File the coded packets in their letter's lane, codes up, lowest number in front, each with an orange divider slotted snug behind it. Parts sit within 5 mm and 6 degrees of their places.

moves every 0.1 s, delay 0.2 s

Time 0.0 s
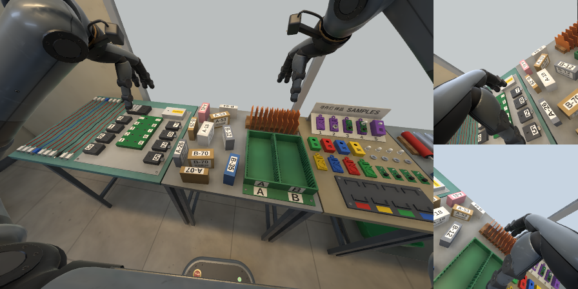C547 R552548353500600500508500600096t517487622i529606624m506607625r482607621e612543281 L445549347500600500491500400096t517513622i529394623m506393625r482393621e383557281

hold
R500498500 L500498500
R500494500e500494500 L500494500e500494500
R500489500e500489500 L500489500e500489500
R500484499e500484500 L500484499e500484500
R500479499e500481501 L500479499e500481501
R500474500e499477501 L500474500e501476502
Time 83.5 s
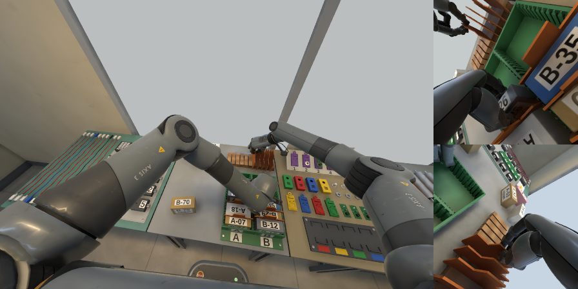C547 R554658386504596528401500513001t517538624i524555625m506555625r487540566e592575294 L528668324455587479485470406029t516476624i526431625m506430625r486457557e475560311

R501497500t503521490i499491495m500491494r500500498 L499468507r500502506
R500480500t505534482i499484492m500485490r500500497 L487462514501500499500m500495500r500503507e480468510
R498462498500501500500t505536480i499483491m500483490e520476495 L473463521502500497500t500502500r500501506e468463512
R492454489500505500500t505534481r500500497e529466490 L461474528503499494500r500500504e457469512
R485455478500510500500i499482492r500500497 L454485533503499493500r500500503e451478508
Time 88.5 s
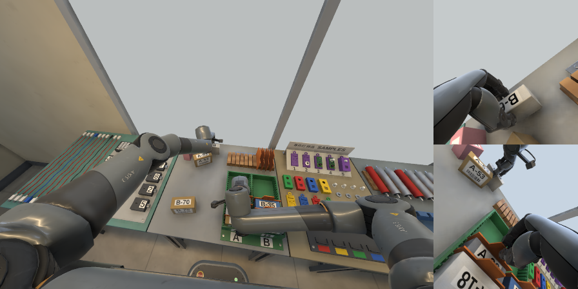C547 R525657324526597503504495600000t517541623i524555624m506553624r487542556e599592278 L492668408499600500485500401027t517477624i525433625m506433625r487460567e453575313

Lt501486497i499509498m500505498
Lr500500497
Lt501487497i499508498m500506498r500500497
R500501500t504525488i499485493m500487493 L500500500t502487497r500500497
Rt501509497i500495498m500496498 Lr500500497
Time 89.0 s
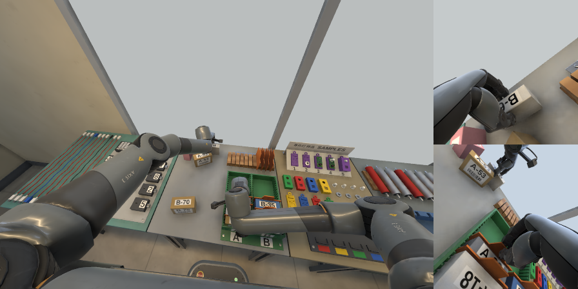C547 R525658324526597504504495600000t517541623i524554624m506553624r486543556e598593277 L492669408499600500485500401025t516476623i525434625m506433624r487460563e453575313

R500502500t500499500i500501500m500501500
R500503500t500499500i500501500m500501500 Lr500500497
Rt500498500i500502500m500502500
R500503500t500498500i500502500m500502500
R500499501499500500500t500495500i500505500m500506500r500499502 Lr500499498
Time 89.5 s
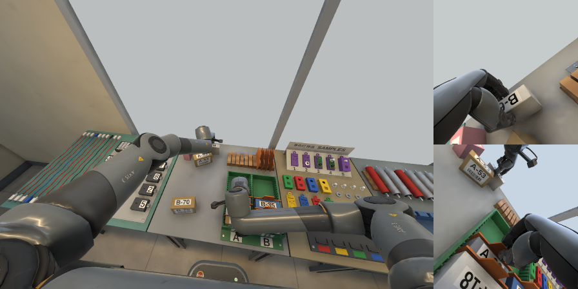C547 R525659324526597503504495600001t516538623i524556625m506555624r486543556e598593277 L492669408499600500485500401025t516475623i525434625m506433624r487460559e453575313

R501481506491498500500t500495500r500499505
R504463513484495500500r500499505
R509461527484488501500r500499505e514465513 Lr500498499
R515468540488481502500r500499505
R519476545495477504500r500499504
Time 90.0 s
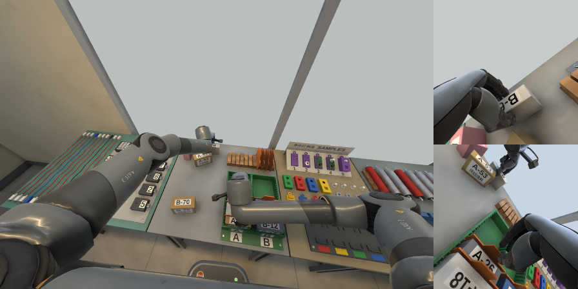C547 R527647329526596489494513599012t516533623i525561625m506561624r487542561e602584281 L492669408499600500485500401025t517475623i525434625m506433624r487458557e453575313

R521483544500475505500r500499504
R522488541503475505500t500499501
R523491539505475505500 L500497500
R522495537506475504500 L499480500
R523497536506475503500e507482499 L502460499e473463513
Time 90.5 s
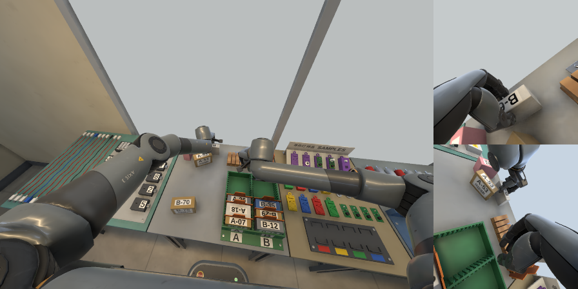C547 R538639353522597500450512586013t516532624i525561625m506561624r487540567e611570279 L492668407499600500485500401025t517475623i525434625m506433624r486457556e453575313

R524498535506475503500e503480503 L517455492
R524499534506476502500 L533462482
R526500532505477501500 L541473476498500500500
R526502530504479501500 L541483474497500500500
R526504530503480500500 L540489473496500500500e513489501
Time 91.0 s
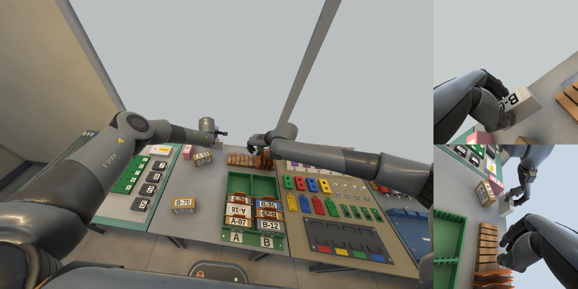C547 R550638373514597518417502555013t516532624i525561625m506561624r487540567e611560282 L503649401499600500486500401025t517475623i525434625m506433624r486457556e446558318

R526506530503479500500e482520514 L538491471496500500500e515488502
R527509528502479500500e475530517 L537491469496500500500e516489501
R526518522501482500500 L539492465495500501500e518492499
R523522516501485500500 L541492461494500501500
R514516508500491499500 L541494458493501501500
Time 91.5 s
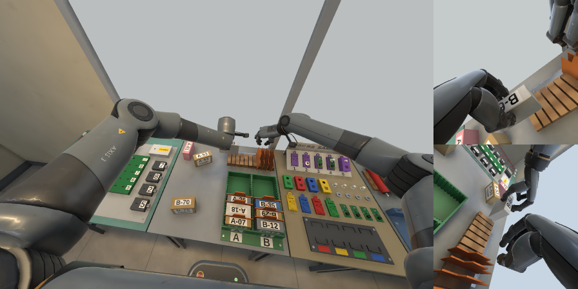C547 R564642389504596527402499522013t516532624i525561625m506561624r487540567e599569291 L524644384499600493486492401025t517475623i525434625m506433624r486457556e454552318

R505505502 L539494456493501501500e521493496
L537495452494500501500e524492496
L537496450494500501500
L535499449494500501500
L532501450494500501500
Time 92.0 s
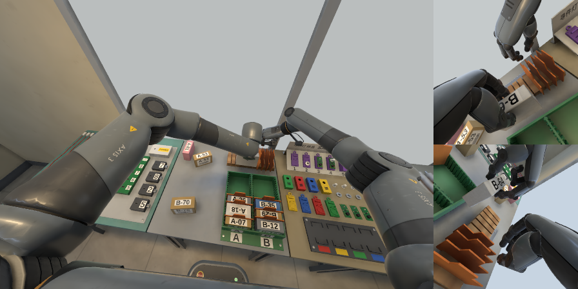C547 R568647391503596527401499514013t516532624i525561625m506561624r487540567e592572295 L544642361497598482486482403025t517475623i525434625m506433624r486457556e466549316

L529506448494500500500e521503493
R500500500 L525511449495500500500e522505492
L516522461496501500500e517514493
L506531478e511520494
L500524491499500500500
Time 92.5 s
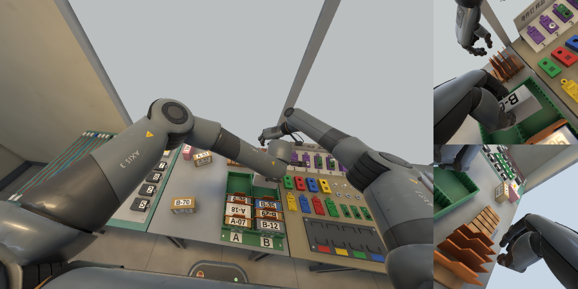C547 R568646391503596527401499514013t516532624i525561625m506561624r487540567e592572295 L560647332495596472485471405025t517475623i525434625m506434624r486457556e476552312

L499508499499500500500
L499501501
hold
hold
hold
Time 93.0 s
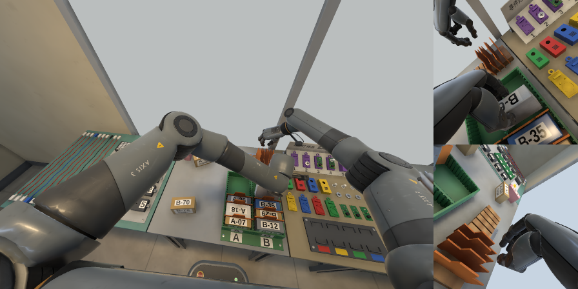C547 R568647391503596527401500514013t516532624i525561625m506561624r487540567e592572295 L560654330495595470485470406025t517475623i525434625m506434624r486457556e478557310

R491498493 L500508499500499500500
R482499486 L499517498500498500500
R482507485501499500500 L499522497
R486514488 L500521498
R493518493500500500500 L500520499e498523495
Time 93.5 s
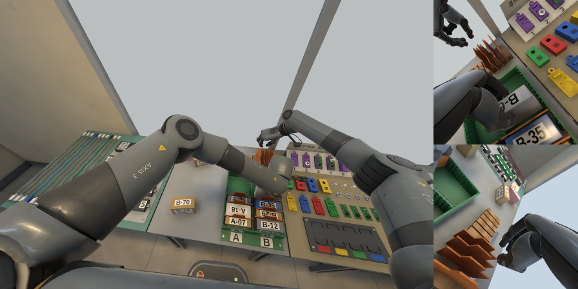C547 R563647388503596527401500514013t516532624i525561625m506561624r487540567e597572291 L560659329496595470487470406025t517475623i525434625m506434624r486457556e479561309

R497517498 L499519499e496526495
R497516501 L498511500e497515497
R496514501 L499503500
R497508500
hold
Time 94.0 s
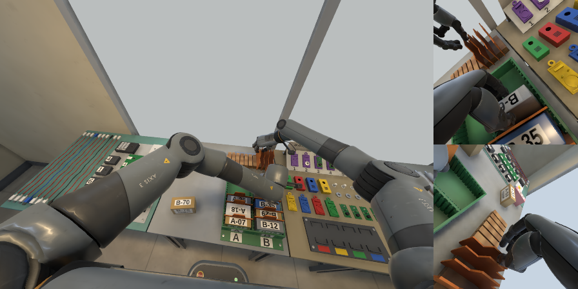C547 R560656385503596527401499513013t516532624i525561625m506561624r487540567e594577291 L560667329496595470487470406025t517475623i525434625m506434624r486457556e478570307

hold
hold
R501500500t501506500i500495500m500495500 L500500500t501493499i500504499m500502500
L500501500t501500500i500501500m500501500e497507499
R502501499t500506500i500495500 L500502500t500501500i500499500m500499500e496510499
Rt500506500i499495500m500495500 Lt500501500i500498500m500498500e496508499
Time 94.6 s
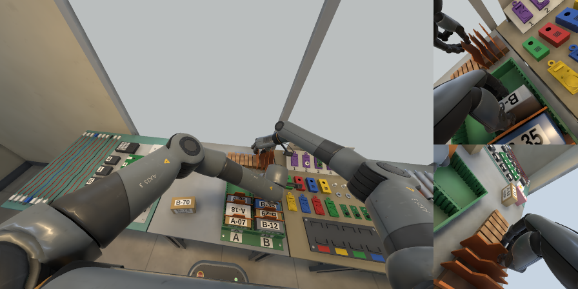C547 R559658385503596528401499513009t517534624i525559625m506559624r487540567e594577291 L560667329496595470487470406026t517476623i525434625m506433624r486457556e478571307

R502501500t500505500i500495500m500495500 Lt500501500i500497500m500497500
Rt500501500i500495500m500498500 L500496500t500502500i500497500m500497500e495505500
Rt502515494i499493497m500495497r500500499 L500481503t500508500i501490500m500492500r500501504e491499505
R500500499t504529486i499487494m500489493r500500497 L498467507500499500500t500513500i501486500m500487500r500503506e489488510
Rt506539478i499482490m500484490 L488461516501498500500r500502507
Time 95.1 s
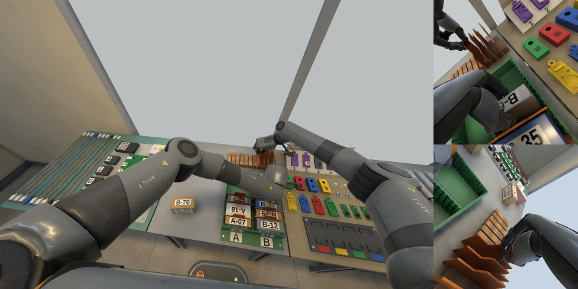C547 R560658385503596528401499513000t517538625i524554626m506554625r487540567e594577291 L560666329496595470487470406032t517479623i526431625m506430624r486457556e475573308

R500496500t506536479r500500497 L475464523502496500500t500506500r500501506
R499478500t506536480i498480490m500483490r500500497e510486499 L461475530503494500500m500497500r500500505
R497458499500501500500r500500497e520474494 L452486533504493500500
R492447493500507500500r500500497 L448494533505492500500
R487448484501514500500 L448497533506491500500e459491505
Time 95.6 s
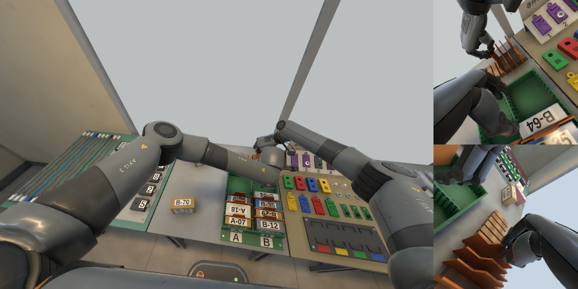C547 R560648385503596528401499514000t516541623i524554625m506554624r487540562e599571290 L544649343499597475495475403056t517490624i527417625m506417624r487460566e458564315

R486460477501520500500r500500497 L451498531506491501500e467491503
R485471473501523500500e525474477 L453500530506491501500e468494500
R485481470500524501500e521493475 L453502530506491501500e472497499
R487487468501525501500r500501498e518505474 L451503531505490501500e472498497
R491492466501527501500 L449504532505490501500e475499497
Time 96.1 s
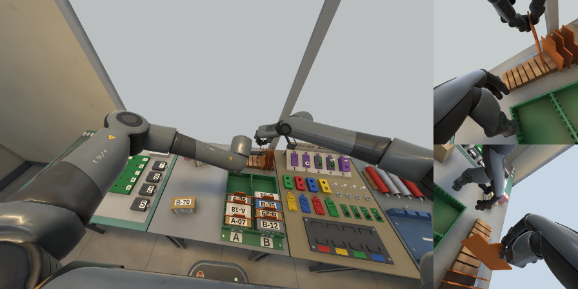C547 R554629375513596526410500544000t516541623i524554625m506554624r487540559e614557278 L520648359502599485510485402056t517490624i527417625m506417624r487459566e439560317

R494495465502528501500 L448506533506490502500e476500495
R499500464502528500500r500502499 L447508533506491502500e480502496
R504504465501528500500 L448511532505492502500e482504495
R507509466501528500500 L454515529505493502500e487508495
R509513467501528499500 L463520523504495501500e493512496
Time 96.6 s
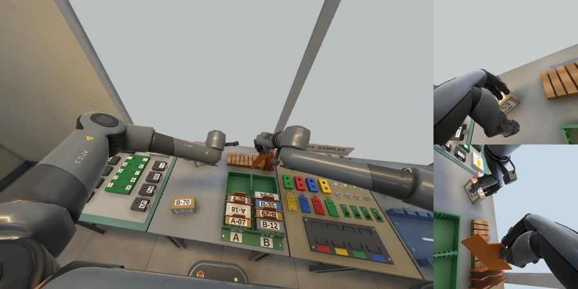C547 R552626353524595518447497585000t516541623i524554625m506554624r486543556e621564266 L489652379501600496529496404056t517490624i527417625m506417624r487459566e427560315

R511518467501528499500 L477517514502497501500
R512524466501528499500 L491507506
R508530468500525499500
R503536473500519499500
R500529482500512499500
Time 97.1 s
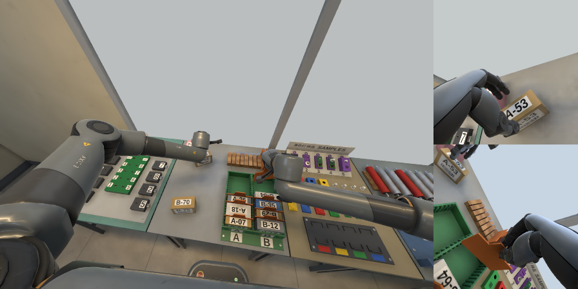C547 R557635336530595507491495599000t516541623i524554625m506554624r486543556e620575260 L478658386499600500534500406056t517490624i527417625m506417624r487459566e425564313

R500513493
R500503499
hold
hold
R498501498499501499500 L501506499501499500500
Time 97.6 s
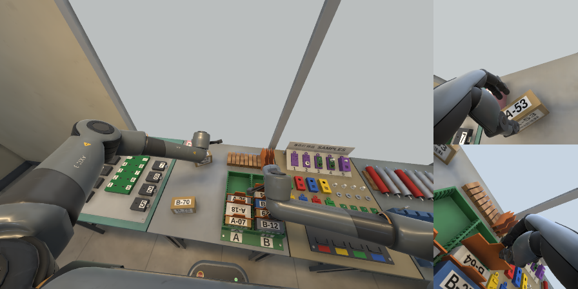C547 R557644330531595503505496600000t516541623i524554625m506554624r486543556e618581259 L479658386499600500534500406056t517490624i527417625m506417624r487459566e425564313

R496502496497503498500 L503517500
R496503497497503498500 L503522500
R497504499 L501520500
R499505499 L499513500
R500505498e500499501 L500506499
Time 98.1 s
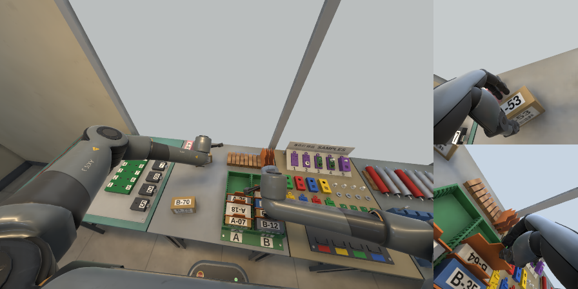C547 R556646329534594498509499600000t516541623i524554625m506554624r486543556e616583261 L480667386499600500535501406056t517490624i527417625m506417624r487459566e429570312

R501505499
R503504500
R503505499
R502507499
R500506500
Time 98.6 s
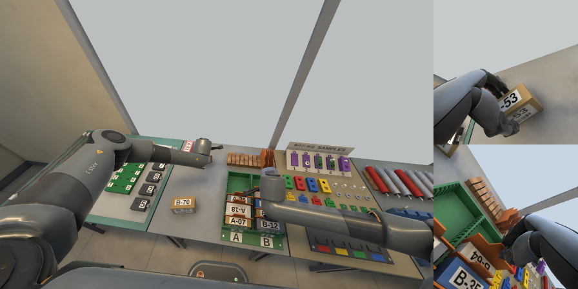C547 R557649328533594498509499600000t516541623i524554625m506554624r486543556e616583261 L480667386499600501535501406056t517490624i527417625m506417624r487459566e429571312

hold
hold
R500500500t507535481 Lt500499500
R502503499501500503500 Lt500494500i500504500m500505500
R504506499501501505500 L500501500
R504509499501501505500 Li500504500m500505500
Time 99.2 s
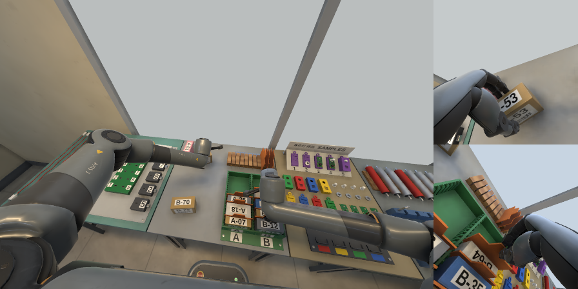C547 R557650329533594499509498600000t516541623i524554625m506554624r486543556e616584260 L480667386499600501535501406056t517490624i527417625m506417624r487459566e429571312

R503512499 L500501500t500496500i500505500m500505500
R502512500 L500501500t500496500i499506500m500505500
R500511500500500501500 L500502500i499506500m500505500
R499509500 Lt500496500i499507500m500499500
R500506500 L500499499t500499500i500502500m500501500
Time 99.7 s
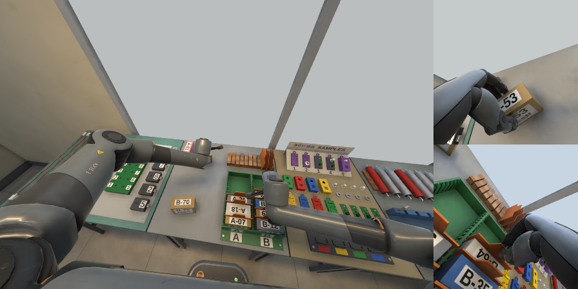C547 R558656328527596499510498600000t516541623i524554625m506554624r486543556e617585257 L480668386499600501535501406041t517482624i526425625m506425625r487459566e429572312

L500499499t501493499i500503499m500503499r500500499
Lt501488498i500506498m500506498r500500497
Lt501486497m500506498
Lt501486498i499508499m500507499r500500497
Rt505527487i499484493m500487493 L500496500r500500497
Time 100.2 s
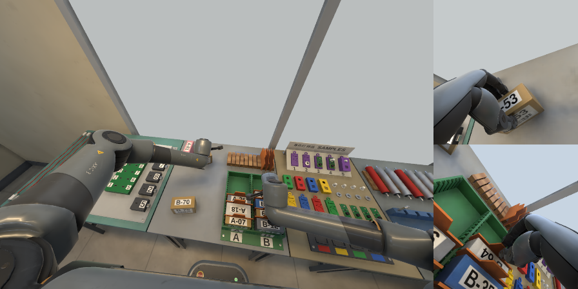C547 R558658328527596500510498600000t516541623i524554625m506554624r486543556e616586257 L480668386499600501535501406038t517481623i526427625m506427624r487459565e429572312

Rt502510497i500494498m500495498 L500480500e494484503
R500502500t500499500i500501500m500501500 L502463499499500499500r500500497e487473503
R500503499t500499500i500501500 L511456491498502499500e487471503
Rt500499500i500502500m500502500 L521459481497505499500r500500497e490473502
R501503500t500499500i500502500m500502500 L531468473495509499500e496479502
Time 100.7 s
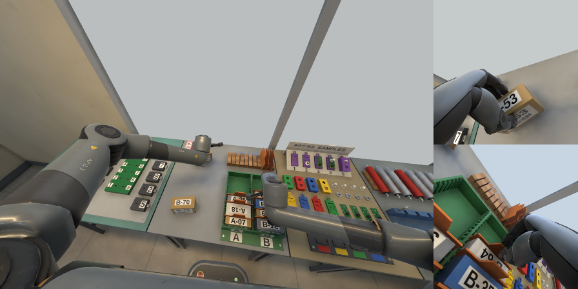C547 R558658328527596499510498600000t516539624i524556625m506555624r486543556e616586257 L481655384500600500534499406037t516481624i526428625m506427625r487459560e425563313

R501499501500499500500t500494500i501506500m500506500r500499502 L538476467494511499500e501484502
R502480503500496500500t501493500m500506500r500499505 L541483463493511499500r500499498e507489503
R505461507500493501500i500504500m500504500r500499505 L542486463492512499500e511491504
R511460515500486502500t500498500i500501500r500499505 L542489462492513498500e514493505
R517469523499479502500r500499505 L541493461492512499500r500498499e515496504
